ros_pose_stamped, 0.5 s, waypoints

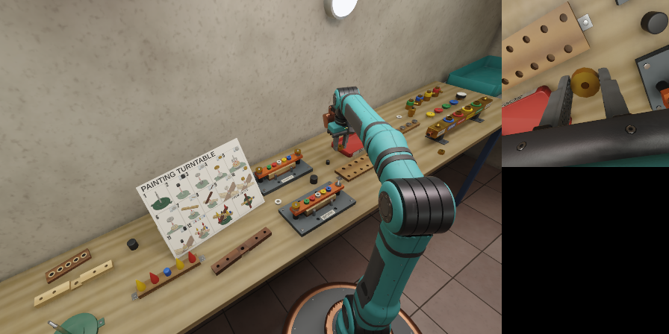R 577 187 149, 0 0 -100, -62 78 0, 31. Base. Camera -401 145 840, 69 34 -64, 36 -93 -11
pose: {position: {x: 0.5772, y: 0.1865, z: 0.1485}, orientation: {x: 0.328, y: -0.945, z: 0.000, w: 0.000}}
gripper: {position: 0.0310}
base: {forward: 0.0000, left: 0.0000, turn_left: 0.000}

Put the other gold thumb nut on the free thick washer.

pose: {position: {x: 0.4320, y: 0.1669, z: 0.1536}, orientation: {x: 0.533, y: -0.846, z: -0.001, w: 0.000}}
gripper: {position: 0.0003}
